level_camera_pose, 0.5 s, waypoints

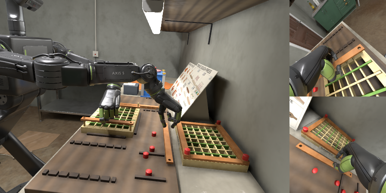R 116 297 635, 0 100 0, 100 0 -6, 7, tips 15 31 124, 15 63 125, 6 43 74, -10 40 66, -22 39 60. L -136 321 667, 1 100 0, 9 0 100, 9, tips 18 -30 107, 18 -63 108, 6 -45 63, -10 -42 56, -22 -41 51. Base. Camera 1232, 2 28 96, 100 -7 0
R529574409500600500600500494007t500500500i500500500m500500500r500500500l500500500 L466580417501600500509500600009t500500500i500500500m500500500r500500500l500500500 B500500500

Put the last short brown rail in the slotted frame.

Rt500499500l500500499 L466581417500600500508500600000t499493497i501509496m500501500r500499499l500499500
